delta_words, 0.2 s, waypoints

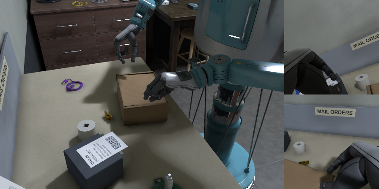R -52 436 866, 18 78 -60, -98 7 -20, 10, tips 15 29 124, 16 65 125, 6 43 74. L 26 435 616, -68 73 -1, 63 60 50, 3, tips 16 -34 122, 16 -59 123, 7 -43 71. Base. Camera 577, 0 57 82, 100 -1 0

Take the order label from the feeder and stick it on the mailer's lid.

R right 10 up 10 away 4 tipaway 5 ccw 1 tipleft 6 open 2t500498500i499501500m500500501 L left 31 up 8 near 74 tipnear 1 ccw 12 tipright 5 open 10t499507502i499493502m500500501 B500500500
